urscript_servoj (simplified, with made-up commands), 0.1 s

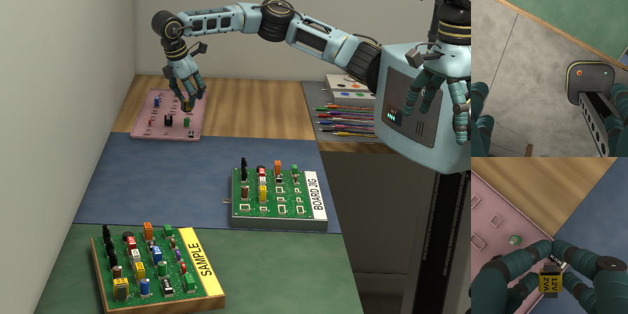R joints 120 52 -127 61 -72 109 79, 471 -465 115, -35 -8 -93, -23 97 1, 0, tips 19 -4 131, 19 9 131, -19 19 131, -19 -18 131. L joints 168 47 -146 73 -51 115 -80, 403 402 355, 0 0 -100, 0 -100 0, 112, tips 19 66 131, 19 -66 131, -19 -66 131, -19 66 131. Torso joints 631. Base. Camera 1200 1217 755, -42 -81 -40, -90 44 5
right: servoj([2.1017, 0.8992, -2.2215, 1.0629, -1.2501, 1.9065, 1.3747])
right: rq_move(255)
right: set_thumb([0.019, -0.004, 0.131])
right: set_index([0.019, 0.009, 0.131])
right: set_middle([-0.019, 0.019, 0.131])
right: set_ring([-0.019, -0.018, 0.131])
left: servoj([2.9407, 0.8177, -2.5415, 1.2662, -0.8905, 2.0132, -1.4040])
left: rq_move(0)
left: set_thumb([0.019, 0.066, 0.131])
left: set_index([0.019, -0.066, 0.131])
left: set_middle([-0.019, -0.066, 0.131])
left: set_ring([-0.019, 0.066, 0.131])
set_torso([0.631])
set_base([0.000, 0.000, 0.0000])

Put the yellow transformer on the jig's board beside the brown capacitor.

right: servoj([2.1437, 0.9434, -2.2018, 1.2013, -1.3012, 1.8604, 1.2703])
right: set_thumb([0.019, -0.002, 0.130])
right: set_index([0.019, 0.004, 0.129])
right: set_middle([-0.019, 0.014, 0.129])
right: set_ring([-0.019, -0.013, 0.130])
left: servoj([2.9414, 0.8183, -2.5415, 1.2671, -0.8908, 2.0129, -1.4037])
set_base([0.000, 0.000, 0.0002])
